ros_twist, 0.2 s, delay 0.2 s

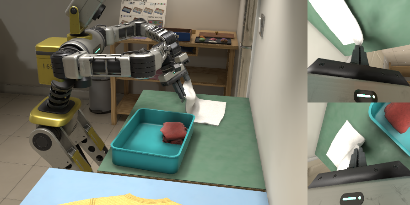R 471 -2 915, 46 -2 -89, -64 -70 -32, 2. L 482 230 915, 46 -3 -89, -56 76 -32, 3. Base. Camera 509 -1490 1473, -10 92 -37, 99 11 2

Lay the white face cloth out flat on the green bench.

right_twist: {linear: {x: -0.173, y: 0.000, z: -0.110}, angular: {x: 0.03, y: 0.42, z: 0.00}}
right_gripper: {position: 0.002}
left_twist: {linear: {x: -0.172, y: 0.018, z: -0.112}, angular: {x: 0.02, y: 0.45, z: 0.00}}
left_gripper: {position: 0.000}
cmd_vel: {linear: {x: 0.000, y: 0.000}, angular: {z: 0.00}}
